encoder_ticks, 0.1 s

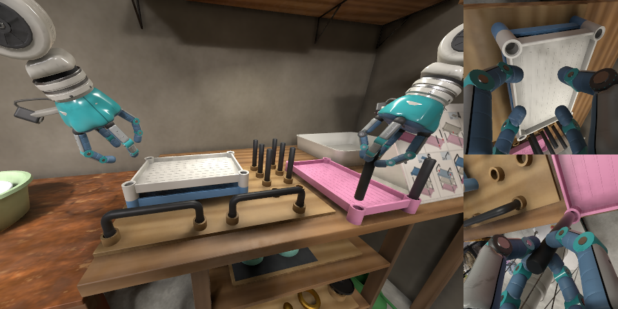R joints 53 114 -70 123 -59 45 -4, 346 -421 164, 22 37 -90, -94 -18 -31, 13, tips 0 -10 122, 16 0 122, 0 17 122, -10 0 122. L joints 90 44 -82 98 -107 59 115, 553 71 180, 43 -26 -87, 76 62 18, 50, tips 0 32 123, 32 0 123, 0 -32 123, -32 0 123. Torso joints 407. Base. Head -21 20. Camera 164 -33 280, 88 -34 -34, -36 -93 0
2652,3348,1248,3452,1379,2560,2004,13,0,-10,122,16,0,122,0,17,122,-10,0,122,3069,2552,1115,3160,828,2716,3360,50,0,32,123,32,0,123,0,-32,123,-32,0,123,407,0,0,2048,1809,2271

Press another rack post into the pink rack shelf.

2646,3346,1243,3457,1372,2548,2006,0,1,0,116,-7,2,108,4,-5,109,4,2,114,3069,2552,1115,3159,828,2716,3360,51,0,32,123,32,0,122,0,-32,123,-32,0,123,407,0,0,2048,1810,2272
